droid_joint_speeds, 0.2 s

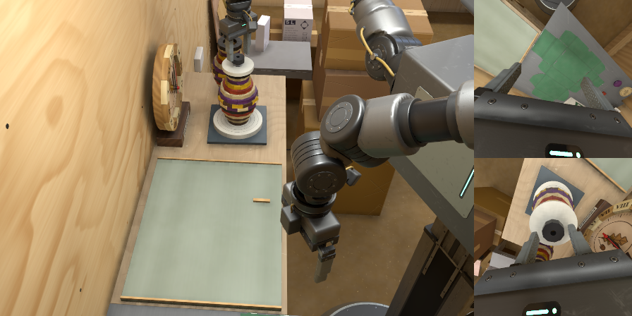R joints 18 114 -36 95 -71 21 161, 269 -708 295, 0 0 -100, 96 29 0, 54. L joints 146 0 -135 110 -30 40 -161, 454 58 395, 0 0 -100, 0 100 0, 110. Torso joints 913. Base. Camera 741 461 1091, -26 -66 -70, -93 37 0

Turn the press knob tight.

[-0.18, 0.49, 0.18, 0.11, 0.05, 0.46, 0.02, 0.18, 0.00, 0.00, 0.00, 0.01, 0.00, -0.01, 0.01, 0.00, 0.005, 0.000, 0.000, 0.00]
